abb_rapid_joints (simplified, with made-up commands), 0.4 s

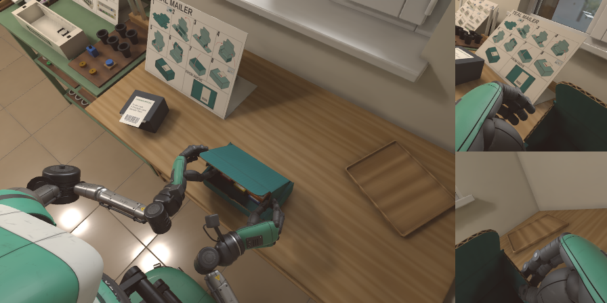R joints 37 40 -65 128 -33 -91 146, 508 -104 105, 83 34 -45, 45 -88 16, 0, tips 15 37 124, 24 54 126, 5 49 125, -10 43 56, -22 42 51. L joints 38 38 -65 129 -34 -97 144, 503 111 112, 85 -26 -46, -38 -91 -18, 54, tips 15 -12 124, 21 -82 125, 4 -80 125, -12 -79 122, -28 -82 109. Torso joints 204. Base. Camera 267 -259 870, 33 39 -86, 65 -75 -9
T_ROB_R: MoveAbsJ [36.9,40.3,-64.6,128.4,-33.0,-90.8,145.6], v10, fine, tool0;
T_ROB_R: g_MoveTo 0.0;
T_ROB_R: Set_thumb [15.4,36.8,124.4];
T_ROB_R: Set_index [24.3,53.8,125.9];
T_ROB_R: Set_middle [5.5,49.0,125.1];
T_ROB_R: Set_ring [-9.9,42.9,55.5];
T_ROB_R: Set_little [-21.8,41.7,51.1];
T_ROB_L: MoveAbsJ [38.0,38.3,-65.5,128.6,-34.3,-97.3,144.3], v10, fine, tool0;
T_ROB_L: g_MoveTo 53.6;
T_ROB_L: Set_thumb [15.1,-12.0,124.4];
T_ROB_L: Set_index [20.5,-81.7,124.9];
T_ROB_L: Set_middle [3.7,-79.5,125.2];
T_ROB_L: Set_ring [-12.1,-79.3,121.8];
T_ROB_L: Set_little [-27.6,-81.6,109.2];
Set_torso [203.8];
Set_base [0.0,0.0,0.0];

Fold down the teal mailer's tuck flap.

T_ROB_R: MoveAbsJ [37.0,40.4,-64.6,128.3,-32.5,-90.4,145.1], v10, fine, tool0;
T_ROB_R: Set_thumb [12.3,54.3,117.4];
T_ROB_R: Set_index [21.6,43.0,121.2];
T_ROB_R: Set_middle [5.3,44.9,122.8];
T_ROB_R: Set_ring [-10.1,42.6,55.7];
T_ROB_R: Set_little [-21.9,41.6,51.5];
T_ROB_L: MoveAbsJ [36.7,40.4,-65.1,132.9,-34.4,-99.0,143.2], v50, fine, tool0;
T_ROB_L: g_MoveTo 52.3;
T_ROB_L: Set_thumb [15.2,-12.7,124.5];
T_ROB_L: Set_index [20.6,-80.5,125.4];
T_ROB_L: Set_middle [3.7,-80.3,125.1];
T_ROB_L: Set_ring [-12.1,-81.1,121.5];
T_ROB_L: Set_little [-27.6,-82.0,109.2];
Set_base [0.1,0.0,0.0];
